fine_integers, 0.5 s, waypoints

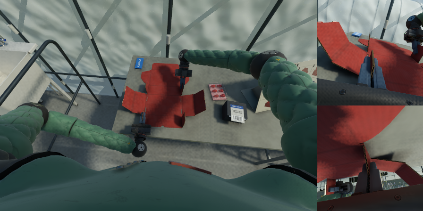R 744 -127 41, -75 2 -67, 0 -100 -2, 2. L 505 121 58, 100 0 0, 0 -100 1, 2. Base. Head 3 60. Camera 132 5 831, 50 3 -87, 6 -100 0
74370,-12687,4081,-28460,-102,12728,201,50454,12060,5777,22191,29,22144,221,0,0,0,563,10418

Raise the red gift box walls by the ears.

73947,-12757,4506,-29289,-130,11022,0,51918,12167,6298,24880,-8,19231,0,7,-4,-4,544,10409
